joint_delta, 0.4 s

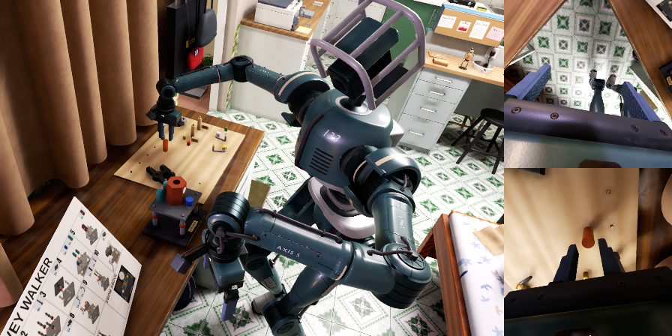R joints 65 76 -78 79 86 -76 -48, 430 -527 82, 0 0 -100, 79 -62 0, 32. L joints 106 53 -95 89 99 -98 36, 495 310 292, 0 0 -100, 0 -100 0, 110. Torso joints 374. Base. Camera 672 685 930, -37 -69 -62, -92 37 15

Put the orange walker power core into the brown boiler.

R482485495482497524497500 B500500500
